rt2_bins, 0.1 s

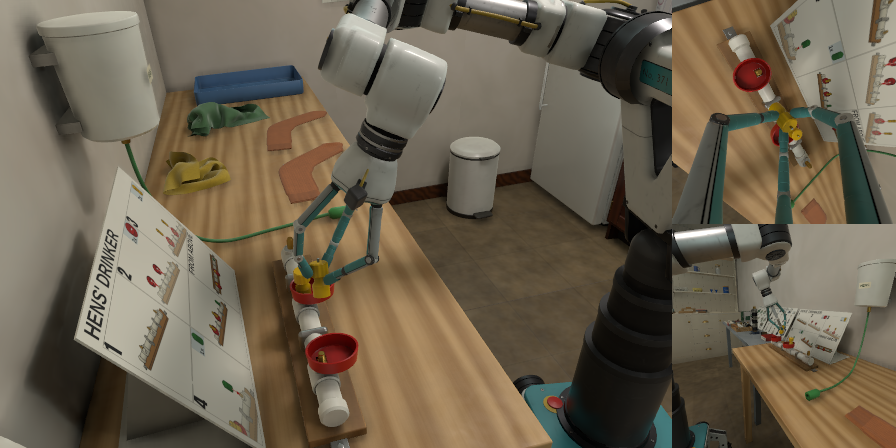R 591 92 163, 41 -2 -91, 63 -72 30, 21, tips 0 -15 197, 17 8 199, -15 8 198. Base. Camera 573 650 587, -1 -85 -53, -100 5 -6

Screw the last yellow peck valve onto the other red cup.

0 129 137 127 116 122 159 246 128 128 128 128 128 128 128 128 128 128 128 128
